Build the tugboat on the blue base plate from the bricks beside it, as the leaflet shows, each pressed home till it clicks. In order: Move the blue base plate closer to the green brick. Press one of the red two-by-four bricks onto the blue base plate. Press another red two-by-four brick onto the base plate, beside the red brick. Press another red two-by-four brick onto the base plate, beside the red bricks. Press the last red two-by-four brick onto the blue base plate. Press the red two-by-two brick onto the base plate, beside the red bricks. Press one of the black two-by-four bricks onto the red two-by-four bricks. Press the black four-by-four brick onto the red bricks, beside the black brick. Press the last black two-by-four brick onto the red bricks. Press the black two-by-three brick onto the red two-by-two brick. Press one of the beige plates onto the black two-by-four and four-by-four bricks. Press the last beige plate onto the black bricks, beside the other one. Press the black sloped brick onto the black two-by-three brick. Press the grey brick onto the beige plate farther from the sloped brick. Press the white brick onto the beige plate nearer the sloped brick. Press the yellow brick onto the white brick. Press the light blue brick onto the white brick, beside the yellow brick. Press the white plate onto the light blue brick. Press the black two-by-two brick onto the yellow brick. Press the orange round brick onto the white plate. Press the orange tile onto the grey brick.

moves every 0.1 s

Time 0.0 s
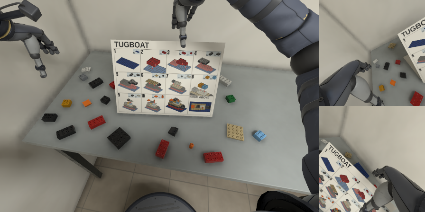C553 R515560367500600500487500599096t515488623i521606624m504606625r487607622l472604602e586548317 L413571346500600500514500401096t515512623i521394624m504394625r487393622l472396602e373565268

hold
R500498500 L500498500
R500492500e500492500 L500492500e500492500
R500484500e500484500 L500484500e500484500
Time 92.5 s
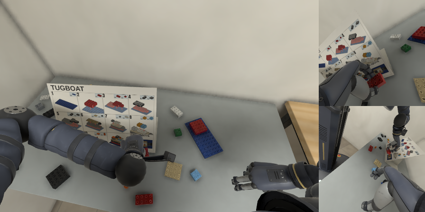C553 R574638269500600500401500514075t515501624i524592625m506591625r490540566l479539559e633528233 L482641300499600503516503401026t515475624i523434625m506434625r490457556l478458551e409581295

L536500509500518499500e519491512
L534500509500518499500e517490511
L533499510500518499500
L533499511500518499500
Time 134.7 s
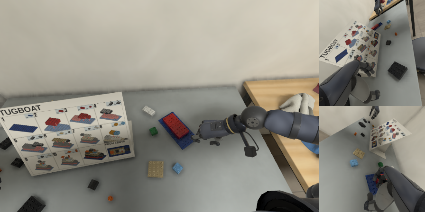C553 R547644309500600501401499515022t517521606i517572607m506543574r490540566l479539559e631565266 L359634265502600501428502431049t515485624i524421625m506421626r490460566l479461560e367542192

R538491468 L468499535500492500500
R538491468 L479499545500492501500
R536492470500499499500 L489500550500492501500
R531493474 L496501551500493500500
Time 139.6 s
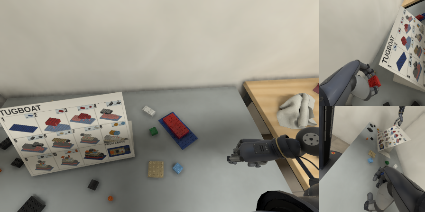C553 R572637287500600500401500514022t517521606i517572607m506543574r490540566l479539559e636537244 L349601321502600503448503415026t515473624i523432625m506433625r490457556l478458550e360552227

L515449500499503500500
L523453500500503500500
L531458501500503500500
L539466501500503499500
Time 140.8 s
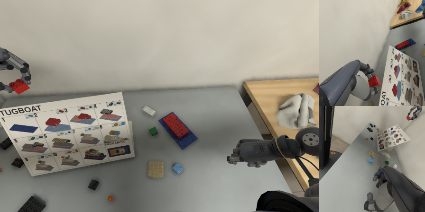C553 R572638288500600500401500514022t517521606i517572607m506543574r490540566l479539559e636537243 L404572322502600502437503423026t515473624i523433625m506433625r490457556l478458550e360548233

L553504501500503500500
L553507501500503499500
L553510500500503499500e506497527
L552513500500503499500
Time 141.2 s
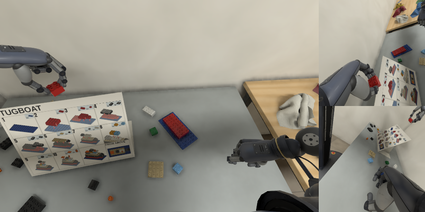C553 R572638287500600500401500514022t517521606i517572607m506543574r490540566l479539559e636537243 L428575322502600502433503426026t515473624i523433625m506433625r490457556l478458550e362548244

L551515501500504499500
L550519500500504500500
L548522500500503500500
L547524501500503499500
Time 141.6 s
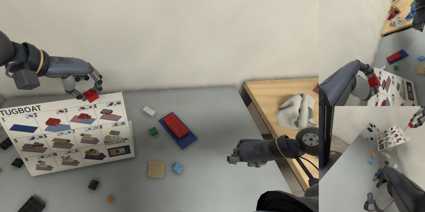C553 R572638287500600500401500514022t517521606i517572607m506543574r490540566l479539559e636537243 L450583322502600501429503429026t515473624i523433625m506433625r490457556l478458550e367549260

L546527500500503499500e518506535
L545530500501503500500
L543532500501503500500
L542533500
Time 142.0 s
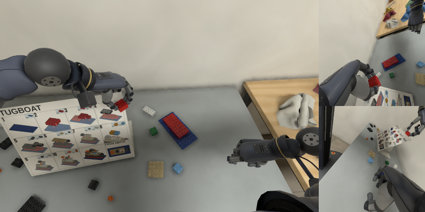C553 R572638287500600500401500514022t517521606i517572607m506543574r490540566l479539559e636537243 L470596322503600501426503433026t515473624i523433625m506433625r490457556l478458550e376553276

L541533501500502499500
L542533501500503500500
L542533500501503500500
L542533500501503500500e534521524
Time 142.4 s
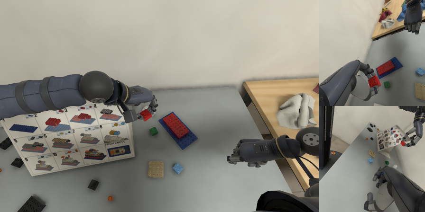C553 R572638287500600500401500514022t517521606i517572607m506543574r490540566l479539559e636537243 L489611323503600501424503436026t515473624i523433625m506433625r490457556l478458550e390563289

L541533500500503499500e536520521
L541533501501502499500t501473491m500514495
L541534501501502500500
L541534500500502500500
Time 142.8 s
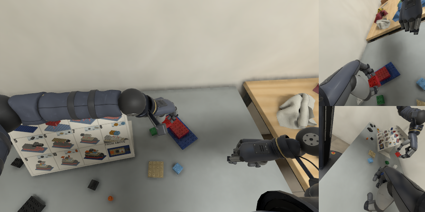C553 R572638287500600500401500514022t517521606i517572607m506543574r490540566l479539559e636537243 L508626323503600501421503439026t514474624i523433625m506433625r490457556l478458550e407573297

L541533500500502500500
L538534500501502500500
L534533501501502499500
L528532501500502499500e528517499
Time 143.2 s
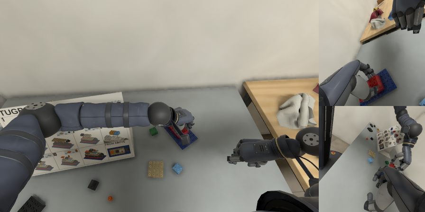C553 R572638287500600500401500514022t517521606i517572607m506543574r490540566l479539559e635537243 L525641323503600501419503441026t514474624i523433625m506433625r490457556l478458550e424584299

L520531501e523514498
L511527501501501500500t503472490i499513496
L505524500
L501518500
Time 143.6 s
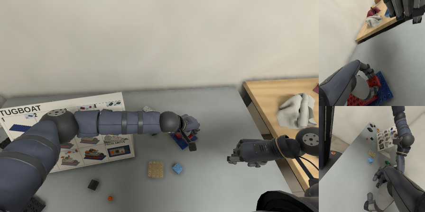C553 R572638287500600500401500514022t517521606i517572607m506543574r490540566l479539559e635537243 L531653323503600501418503443026t514474624i524433625m506433625r490457556l478458550e431590298

L499513500
L500507500
hold
Lt504472490
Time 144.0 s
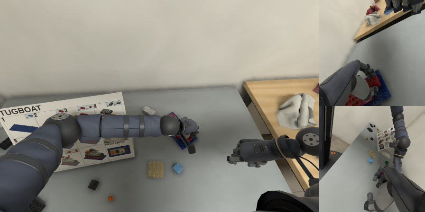C553 R572638287500600500401500514022t517521606i517572607m506543574r490540566l479539559e636537243 L532657323503600501418504443026t514474624i524433625m506433625r490457556l478458550e432592297

hold
L499500500
L498501501500499500500
L497502502499497500500
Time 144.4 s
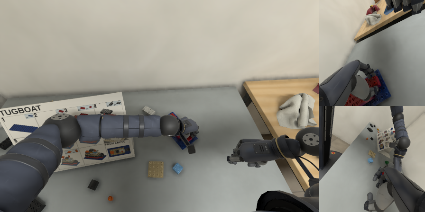C553 R572638288500600500401500514022t517521606i517572607m506543574r490540566l479539559e636537243 L531657323504600501418504442026t514474624i524433625m506433625r490457556l478458550e432592297

L498503502
L499503501
L499502501
L498501502
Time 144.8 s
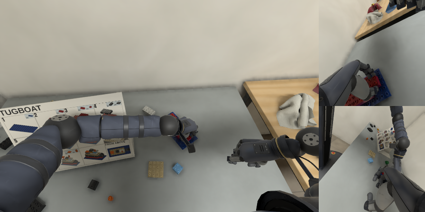C553 R572638288500600500401500514022t517521606i517572607m506543574r490540566l479539559e636537243 L531658324504600501419503441026t515474624i524433625m506433625r490457556l478458550e432593296

L499501502
L501501501t504472490
L501501500
L499501499
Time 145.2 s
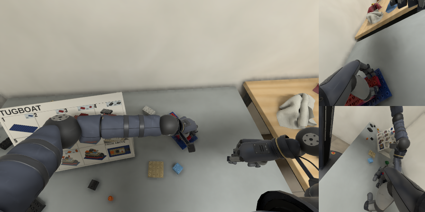C553 R572638288500600500401500514022t517521606i517572607m506543574r490540566l479539559e636537243 L531658324503600501420503441026t515474624i524433625m506433625r490457556l478458550e432592296

L498501499
L497501499
L498501499
L500502500
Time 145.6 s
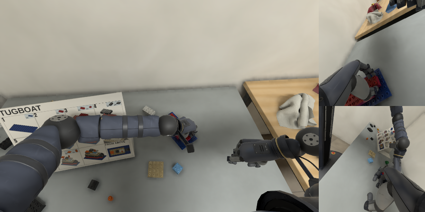C553 R572638288500600500401500514022t517521606i517572607m506543574r490540566l479539559e635537243 L530658324504600501419503441026t515474624i524433625m506433625r490457556l478458550e431593296

L501505501
L501508501
L500511501
L500512501t505472490
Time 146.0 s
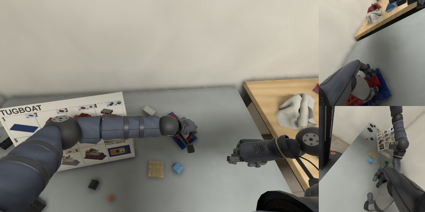C553 R572638288500600501401500514022t517521606i517572607m506543574r490540566l479539559e636537244 L531659325504600501419504441026t515475624i524434625m506434625r490457556l478458550e432593296

hold
Lt503471490
hold
hold
L499504500t502485496i499506498m500506498
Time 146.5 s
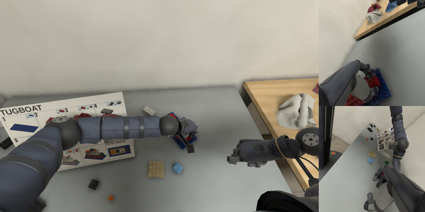C553 R572638288500600501401500514022t517521606i517572607m506543574r490540566l479539559e636537244 L531659325504600501419504441026t515475624i524434625m506434624r490457556l478458550e432594296

L499499500t501500500i500501500m500501500
L500499501t500502500i500499500m500499500
L500499500t500503500i500498500m500498500
Lt500503500i500496500m500496500
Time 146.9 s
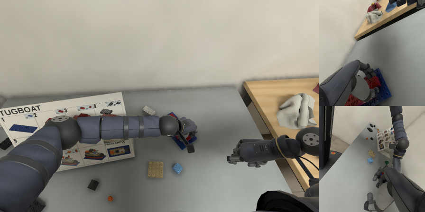C553 R572638288500600500401500514022t517521606i517572607m506543574r490540566l479539559e635537243 L530659324503600500420503441031t515478624i524432625m507432625r490457556l478458550e432593296

L500498500t500507500i500492500m500492500r500501502l500501501
L500492501t500508500i500491500m500491500r501504504l500501503
L499483500t500506500r500501505l501502506e496490506
L494475498t500502500i500496500m500496500r500501503e490485507
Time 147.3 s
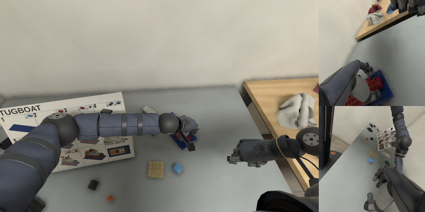C553 R572637287500600500401500514022t517521606i517572607m506543574r490540566l479539559e635537243 L530654324504600501420503441048t515485624i524423625m507423625r490459560l478460555e431591297

L488469495r500500506l501501502e484483506
L479464492l500500502
L471462489r500500504
L466463487500500500500r500500502
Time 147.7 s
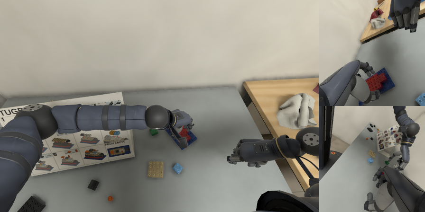C553 R572638287500600500401500514022t517521606i517572607m506543574r490540566l479539559e635537243 L520638320504600501420504441048t515485624i524422625m507422625r490459565l478461557e420583298

L463465486l500500502
L462466486e461476492
L462466486e462473490
L462466485l501500501
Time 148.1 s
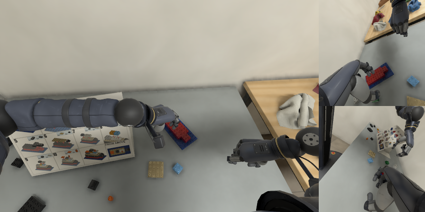C553 R572638288500600500401500514022t517521606i517572607m506543574r490540566l479539559e636537243 L503623314504600501420504440048t515485624i524422625m507422625r490460566l478461559e403574295

L462466485
L462466486
L462466486
L462466485
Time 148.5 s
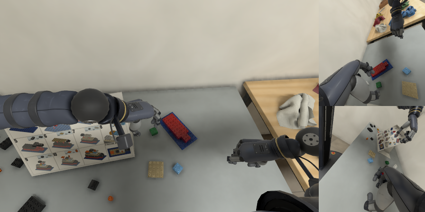C553 R572638287500600500401500514022t517521606i517572607m506543574r490540566l479539559e636537243 L486607307504600501420504440048t515485624i524422625m507422625r490460566l479461559e386563285

L462466485
L462466486e466473462
L462466486
R500500500 L461465486
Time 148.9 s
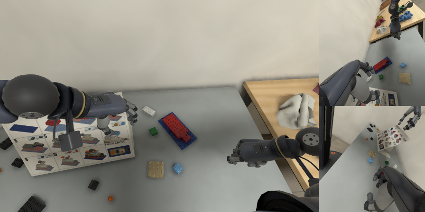C553 R572638288500600500401500514022t517521606i517572607m506543574r490540566l479539559e636537243 L469592301504600501420504440048t515485624i524422625m507422625r490460566l479461559e371552268

L461465486
L462466486
L462466486
L460467485
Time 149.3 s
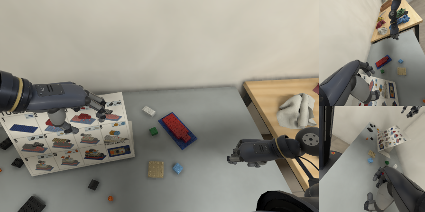C553 R572638288500600500401500514022t517521606i517572607m506543574r490540566l479539559e636537243 L452577295504600502420504440048t515485624i524422625m507421625r490460566l479461559e362547246

L459469485
L457472485
L456474485
L455477484
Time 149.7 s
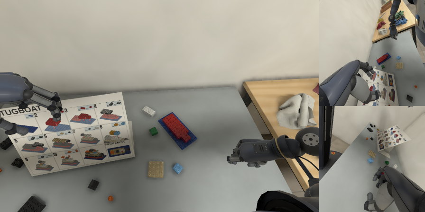C553 R572638288500600500401500514022t517521606i517572607m506543574r490540566l479539559e636537243 L433565287504600501420504440048t515485624i524422625m507421625r490460566l479461559e360547224

L453479483
L452482482499496500500e505508460
L455486484500493500500e507509465
L471492490500495500500e505506480
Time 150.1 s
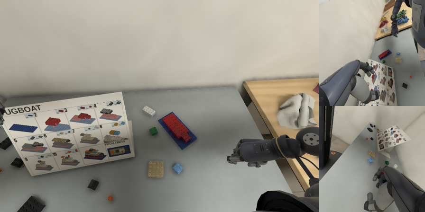C553 R572637288500600500401500514022t517521606i517572607m506543574r490540566l479539559e636537243 L414558280504600502424505435048t515485624i524422625m507421625r490460566l479461559e363550205

Le501501494
L499500501
hold
hold
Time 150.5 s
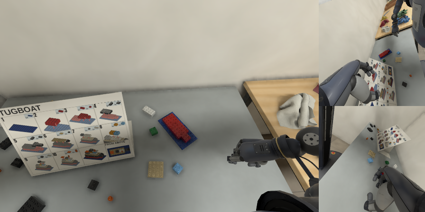C553 R572637287500600500401500514022t517521606i517572607m506543574r490540566l479539559e635537243 L413558280504600501424504435048t515485624i524422625m507421625r490460566l479461559e363550203

hold
L478497492500495500500
L457494485500489501500e510509472
L450495480500487500500e512511471
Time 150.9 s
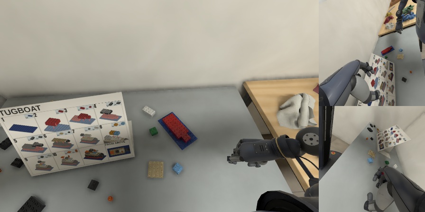C553 R572638288500600500401500514022t517521606i517572607m506543574r490540566l479539559e635537243 L401557276503600502431504427048t515485624i524422625m507421625r490460566l479461559e365552197

L450497480500487500500
L450499481500487501500
L450500482499486501500
L450500482499485501500
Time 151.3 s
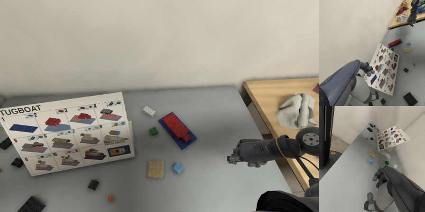C553 R572638288500600500401500514022t517521606i517572607m506543574r490540566l479539559e636537243 L379556267503600502448503415048t515485624i524422625m507421625r490460566l479461559e371555186

L451500481500485501500e508504488
L450500481500485501500e507505489
L450502481500485500500e506501491
L451506482500484500500e506501491
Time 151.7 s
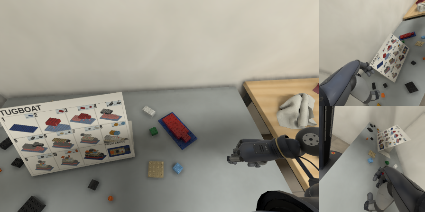C553 R572638288500600500401500514022t517521606i517572607m506543574r490540566l479539559e636537243 L357557259503600503469504405048t515485624i524422625m507421625r490460566l479461559e374557180

L452510482500484501500e505501493
L455518483499484501500
L458526485499484501500
L464535487500484501500
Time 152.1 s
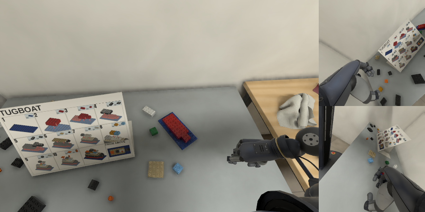C553 R572638288500600500401500514022t517521606i517572607m506543574r490540566l479539559e636537243 L337567251502600503493503400048t515485624i524422625m507421625r490460566l479461559e377558176

L471541489500484501500
L479546492500484501500
L486550496500484501500e515515486
L493552498500484501500e516515486
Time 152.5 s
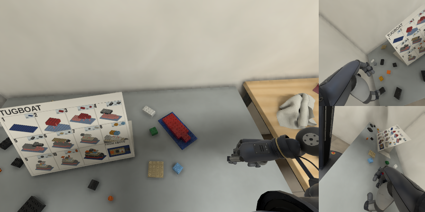C553 R572637288500600500401500514022t517521606i517572607m506543574r490540566l479539559e636537243 L329587248501600503518503402048t515485624i524422625m507421625r490460566l479461559e383562171

L497552500500484501500e516514487
L499553501500484501500e515513489
L501553501500485501500e514513491
L501553501501486501500e512512493
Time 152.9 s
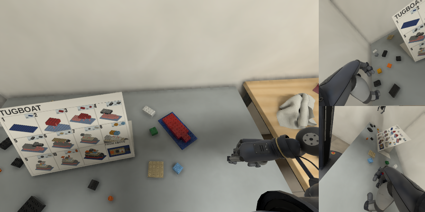C553 R572638288500600500401500514022t517521606i517572607m506543574r490540566l479539559e636537243 L328611248499600502541502409048t515485624i524422625m507421625r490460566l479461559e389568166

L501553501501486501500e509514497
L501553500500487500500e507515499
L500552501500487500500e501506501
L500550500500488501500e494493503
